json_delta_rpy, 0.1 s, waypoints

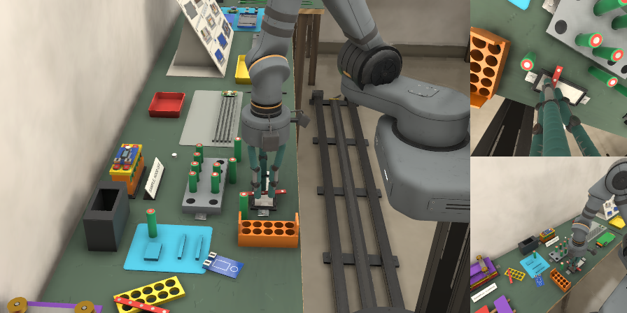R 395 7 34, -1 0 -100, 94 -34 -1, 19. Base. Camera 388 1011 762, 6 -84 -54, -100 -7 0

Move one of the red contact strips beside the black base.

{"arm": {"position": {"x": -2.9, "y": -43.3, "z": 5.0}, "rotation": {"roll": 0.0, "pitch": 0.0, "yaw": -14.0}, "grip": 0.00}, "base": {"forward": 0.1, "left": 0.0, "turn_left": 0.0}}
